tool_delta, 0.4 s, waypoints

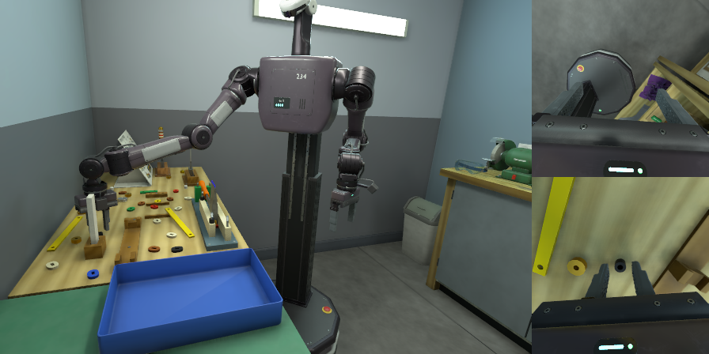R -528 442 909, 0 100 0, 66 0 75, 34. L 281 402 951, 0 100 0, -69 0 -73, 110. Base. Camera 1252, 1 26 97, 100 -5 0

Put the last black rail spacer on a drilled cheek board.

R500500516500500500500 L500500500
